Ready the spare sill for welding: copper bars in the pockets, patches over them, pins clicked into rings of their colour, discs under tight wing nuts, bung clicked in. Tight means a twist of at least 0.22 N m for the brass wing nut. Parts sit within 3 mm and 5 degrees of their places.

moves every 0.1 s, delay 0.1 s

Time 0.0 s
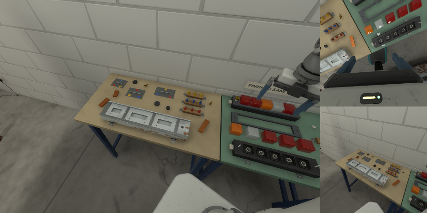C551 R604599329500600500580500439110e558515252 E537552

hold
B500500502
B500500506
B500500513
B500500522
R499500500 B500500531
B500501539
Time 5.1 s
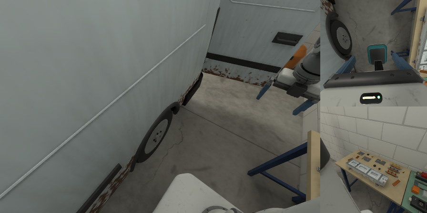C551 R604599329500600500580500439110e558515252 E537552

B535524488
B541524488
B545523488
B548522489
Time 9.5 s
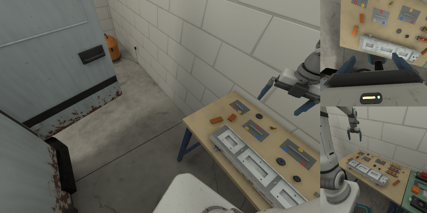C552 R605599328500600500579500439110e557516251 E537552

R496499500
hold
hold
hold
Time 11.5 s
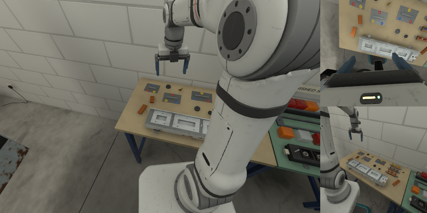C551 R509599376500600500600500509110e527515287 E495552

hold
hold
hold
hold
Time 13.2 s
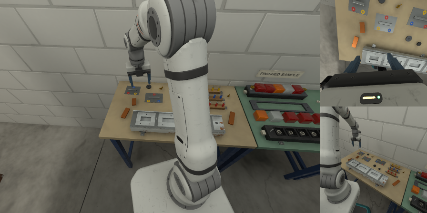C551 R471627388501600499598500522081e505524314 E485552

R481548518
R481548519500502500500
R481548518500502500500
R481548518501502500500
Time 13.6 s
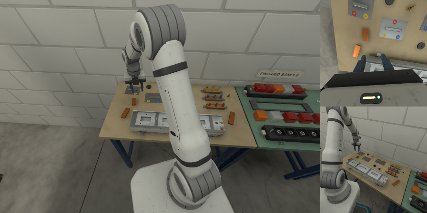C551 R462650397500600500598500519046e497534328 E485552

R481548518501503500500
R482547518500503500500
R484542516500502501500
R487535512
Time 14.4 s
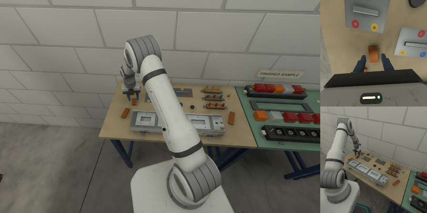C552 R451680407500600500599500515046e484558346 E485552

hold
hold
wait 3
R500504499500502500500
R500509498500503499500
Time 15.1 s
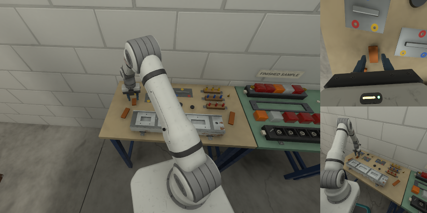C551 R451680407500600500599500515046e484559347 E485552

R500510498
R500507500500501500500
R501504500
R501503500
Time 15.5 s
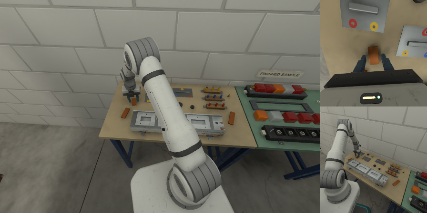C552 R451684407500600500599500512046e483561347 E485552

hold
hold
R500500500500500500460
R500500500500500500460
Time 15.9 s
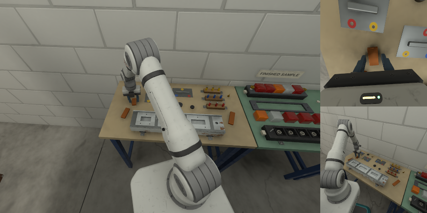C551 R451685407500600500599500512046e483561348 E485552

R500500499500500500460
R500500499500500500463
hold
hold
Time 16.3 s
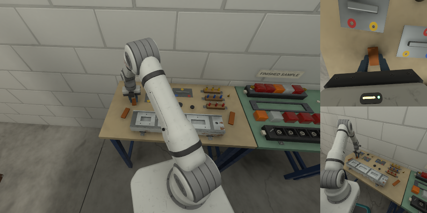C551 R451685407500600500599500512029e483561348 E485552

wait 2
R500491499500499500500
R501482497500498500500
R505475491501492500500
R510474483500485500500
R514474475500478500500
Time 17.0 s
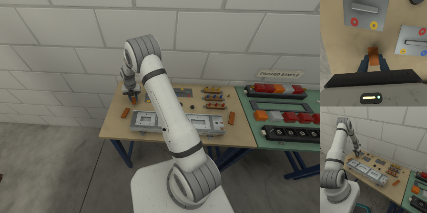C552 R452679405500600500599500516029e484557345 E485552

R516474471500474500500
R517474468500472500500
R518475468499472500500
R518478468499471500500
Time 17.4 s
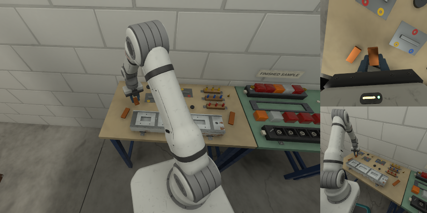C551 R458669394500600501587500550029e490544336 E485552

R519482467500470500500
R519489465500469500500
R519495465500469499500
R519500465499469499500
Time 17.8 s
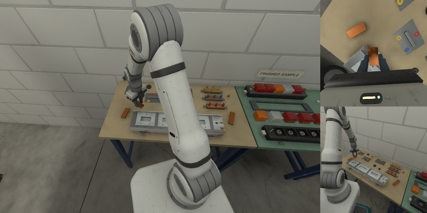C552 R464662382499600501563500578029e496533325 E485552

R518502466499470500500
R516506471500474500500
R513510476500479500500
R509511484500485500500
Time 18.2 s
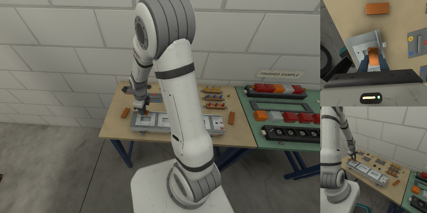C551 R473663366500600500520500598029e499528319 E485552

R505510491500491500500
R503505496
R501502498
hold
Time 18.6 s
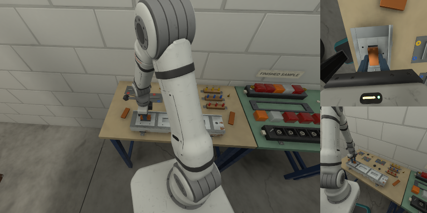C552 R475667362500600500505500600029e499528319 E485552

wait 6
R500500500
R500502500500501500500
R499504500500502500500
R499505500
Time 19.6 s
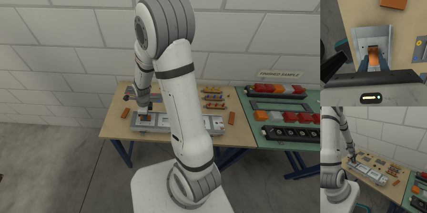C551 R475667362500600500506500600029e499528319 E485552

R499505500
R500504500
R500504500
R500505500
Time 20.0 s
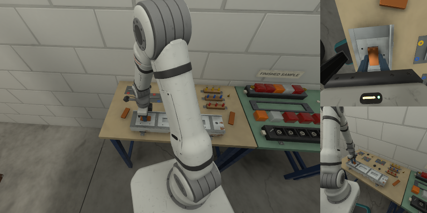C551 R475670362500600500507500600029e498530321 E485552

R500505500
R500504500
R500503500
hold
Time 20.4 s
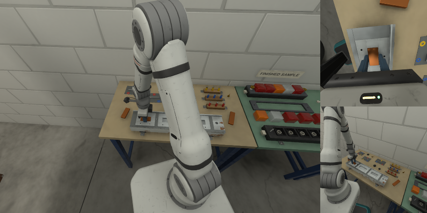C552 R475672362500600500507500600029e497531322 E485552

R500499500
hold
hold
hold
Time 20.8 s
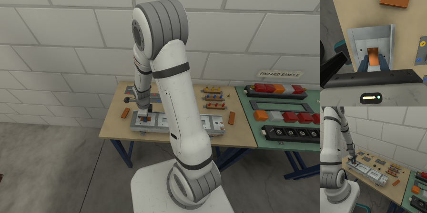C551 R475672362500600500507500600029e497531323 E485552

hold
hold
R500500500500500500510
R500500500500500500508
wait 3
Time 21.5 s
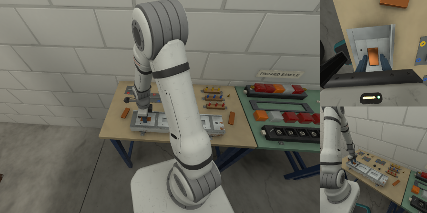C551 R475672362500600500507500600037e497531323 E485552

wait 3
R499490500500499500500
R497481501500497500509
R492478504500490500500
R485482508500483500500
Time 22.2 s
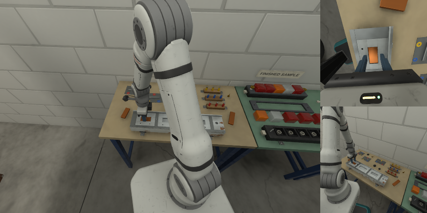C551 R474667362500600500504500600043e498529320 E485552

R477489514500475500500
R472496517500470500500
R469500518500467500500
R468500518500466500500
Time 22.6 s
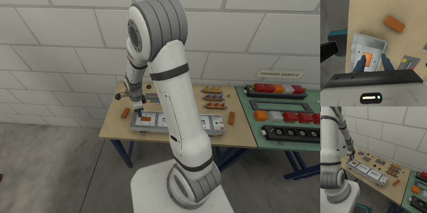C551 R464663368500600500467500594046e495530319 E485552

R469499518500466500500
R470500518500467500500
R471501517500468501500
R472504516500470501500
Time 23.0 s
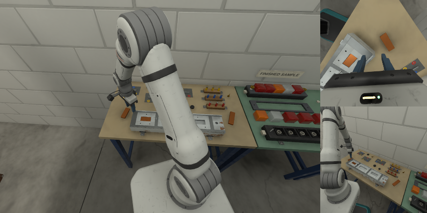C551 R452663375500600500427500568046e489535323 E485552

R476514513500474500500
R481525511500478500500
R485532509500483500500
R488532508500486501500
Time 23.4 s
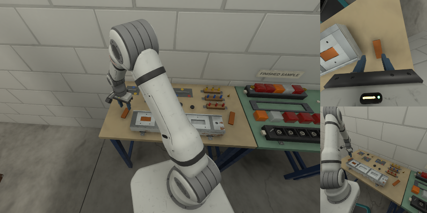C551 R443669380500600500409501541046e482542329 E485552

R492525505501491501500
R495518503501495500500
R498509501500498500500
hold
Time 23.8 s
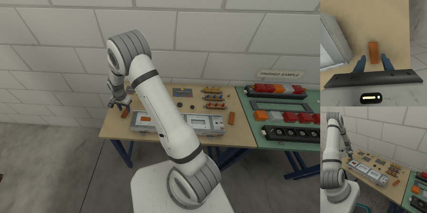C551 R439680382500600500404500527046e476550334 E485552

hold
hold
hold
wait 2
R500504499500501500500
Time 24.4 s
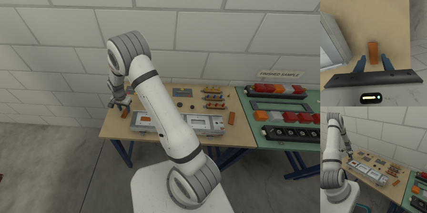C551 R439680383500600500404500527046e476551335 E485552

R499509498500502500500
R499510499
R500507500
R501504500
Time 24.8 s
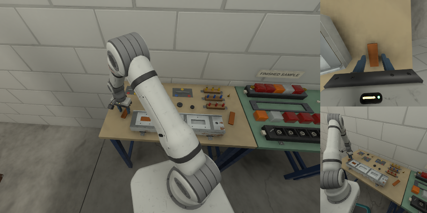C552 R439683382500600500404500528046e475552335 E485552

R501503499
R500502500
hold
hold
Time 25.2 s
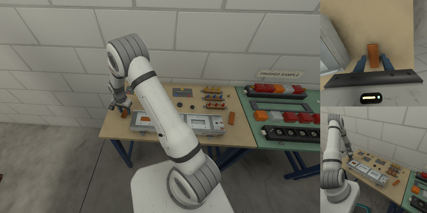C551 R439685382500600500404500528046e475553336 E485552

R500500499500500500460
R500500499500500500460
R500499500500500500460
R500499500500500500460
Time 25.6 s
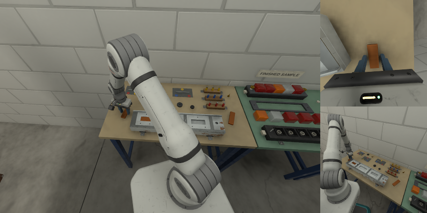C551 R439685382500600500404500528036e475553336 E485552

hold
R500500500
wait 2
R501490500
R503479499500501500500
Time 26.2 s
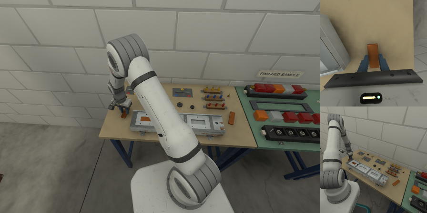C551 R439685382500600500404500528029e475553336 E485552

R512466497501504500500
R522457495501507500500
R529456493500510500500
R533461492499511500500
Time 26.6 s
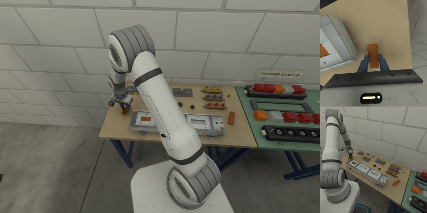C552 R442675381500600501405500532029e481544331 E485552

R539475490499513500500
R546487489500516500500
R552495488500518499500
R555498487500518499500
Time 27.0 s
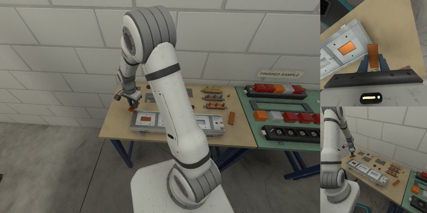C551 R459662377499600500414499551029e493533324 E485552

R555499487500518500500
R556499487500519500500
R556499487500519499500
R556500487500518499500
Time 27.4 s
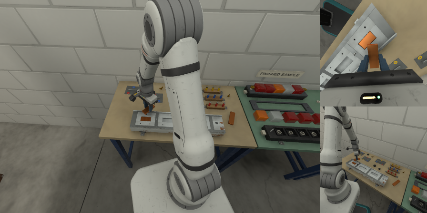C551 R482661372499600500430499572029e504528320 E485552

R555499487500518500500
R555499487500519500500
R555499487500519499500
R555499487499519499500
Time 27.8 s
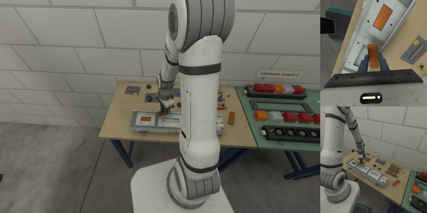C552 R503661367499600500449499586029e516524317 E485552

R556499487499518499500
R556499488500518500500
R555500488500519500500
R554501488500518499500
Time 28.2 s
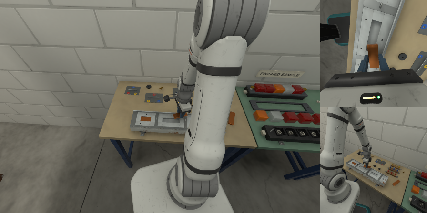C552 R528661361499600500477500597029e526522314 E485552

R548505489500516499500
R539510491500513499500
R527513495500509499500
R516512498500505499500
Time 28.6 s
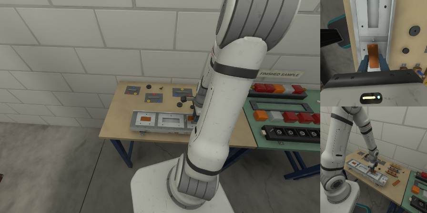C551 R548663357499600500500500600029e536523314 E485552

R507507500
hold
hold
hold
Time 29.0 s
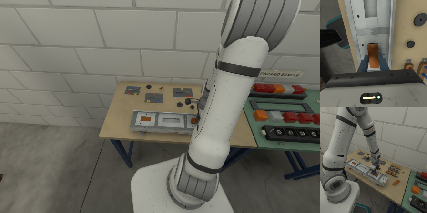C551 R553667356500600500505500600029e539525316 E485552

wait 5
R500500500500501500500
R500502500500502500500
R501504500500502500500
R501504500
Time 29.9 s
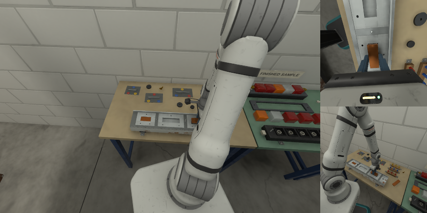C551 R553668356500600501506499600029e539525317 E485552

R501504500500501500500
R501504500
R500504500
R500504500
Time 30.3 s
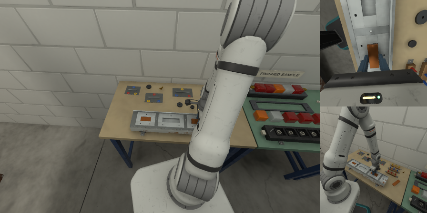C551 R553670356500600500508500600029e540526319 E485552

R500504500
R500504500
R500503500
hold
